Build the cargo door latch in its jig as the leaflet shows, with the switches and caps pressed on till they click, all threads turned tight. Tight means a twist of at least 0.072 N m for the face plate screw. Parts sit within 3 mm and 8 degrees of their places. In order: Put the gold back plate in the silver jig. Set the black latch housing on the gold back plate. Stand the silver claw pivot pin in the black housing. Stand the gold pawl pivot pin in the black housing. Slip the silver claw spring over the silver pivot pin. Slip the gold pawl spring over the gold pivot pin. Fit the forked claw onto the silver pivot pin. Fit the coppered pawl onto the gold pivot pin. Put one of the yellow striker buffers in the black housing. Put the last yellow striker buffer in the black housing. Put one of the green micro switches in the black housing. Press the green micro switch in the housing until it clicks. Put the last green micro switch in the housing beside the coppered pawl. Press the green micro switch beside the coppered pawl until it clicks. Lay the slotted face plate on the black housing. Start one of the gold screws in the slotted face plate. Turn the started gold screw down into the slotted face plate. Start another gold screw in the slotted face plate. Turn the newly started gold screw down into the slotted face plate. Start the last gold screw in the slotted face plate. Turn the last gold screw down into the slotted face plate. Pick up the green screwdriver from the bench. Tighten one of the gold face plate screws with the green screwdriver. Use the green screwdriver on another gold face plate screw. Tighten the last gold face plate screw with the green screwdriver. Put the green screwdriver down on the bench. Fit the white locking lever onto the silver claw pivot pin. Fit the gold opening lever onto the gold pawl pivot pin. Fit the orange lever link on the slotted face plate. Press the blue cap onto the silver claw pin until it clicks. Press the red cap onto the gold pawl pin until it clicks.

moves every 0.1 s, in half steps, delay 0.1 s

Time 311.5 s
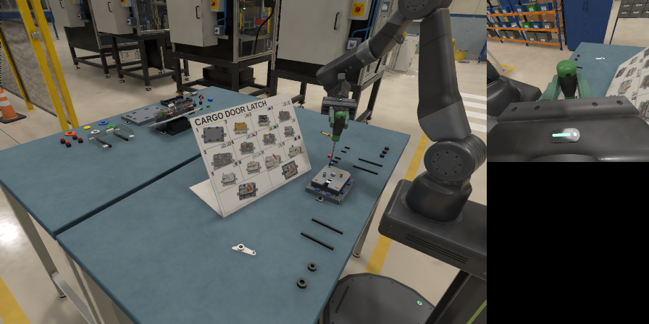C531 R578586453480527406402500520033e618496456

R498496500
R498502500
R500506498
R500510498
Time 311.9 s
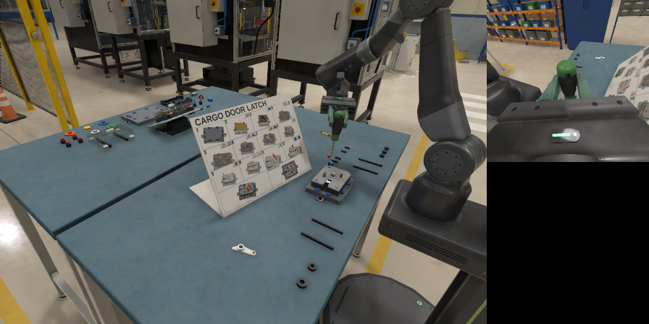C531 R577585453480528406402499520033e618496456

R500514498
hold
hold
hold
